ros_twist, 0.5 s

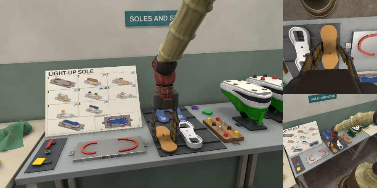R 546 -24 830, 0 0 -100, 31 95 0, 64. Base. Camera 4 331 1202, 86 -42 -30, -45 -89 -4

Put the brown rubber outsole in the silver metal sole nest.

twist: {linear: {x: 0.000, y: 0.000, z: 0.000}, angular: {x: 0.00, y: 0.00, z: 0.00}}
gripper: {position: 0.035}
cmd_vel: {linear: {x: 0.000, y: 0.000}, angular: {z: 0.000}}
